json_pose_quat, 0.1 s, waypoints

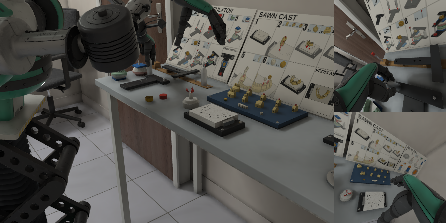R 550 7 240, 0 0 -100, 100 0 0, 96, tips 15 -12 123, 21 106 124, 4 106 125, -13 107 122, -28 104 102. L 417 468 67, -1 -2 -100, -33 -95 3, 14, tips 15 -32 124, 23 -61 125, 6 -61 125, -10 -40 59, -21 -40 53. Base. Camera 400 -904 428, 5 92 -39, 100 -8 -5
{"right": {"position": [0.550, 0.007, 0.240], "rotation": [0.000, -0.707, -0.707, 0.000], "gripper": 0.096, "thumb": [0.015, -0.012, 0.123], "index": [0.021, 0.106, 0.124], "middle": [0.004, 0.106, 0.125], "ring": [-0.013, 0.107, 0.122], "little": [-0.028, 0.104, 0.102]}, "left": {"position": [0.417, 0.468, 0.067], "rotation": [0.012, 0.986, -0.165, -0.004], "gripper": 0.014, "thumb": [0.015, -0.032, 0.124], "index": [0.023, -0.061, 0.125], "middle": [0.006, -0.061, 0.125], "ring": [-0.010, -0.040, 0.059], "little": [-0.021, -0.040, 0.053]}, "base": [0.000, 0.000, 0.000]}

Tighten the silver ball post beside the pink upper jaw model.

{"left": {"position": [0.419, 0.466, 0.067], "rotation": [0.012, 0.857, -0.514, 0.000], "gripper": 0.001, "thumb": [0.016, -0.043, 0.121], "index": [0.023, -0.057, 0.124], "middle": [0.006, -0.056, 0.123], "ring": [-0.010, -0.041, 0.057], "little": [-0.021, -0.040, 0.052]}, "base": [0.000, 0.000, -0.001]}
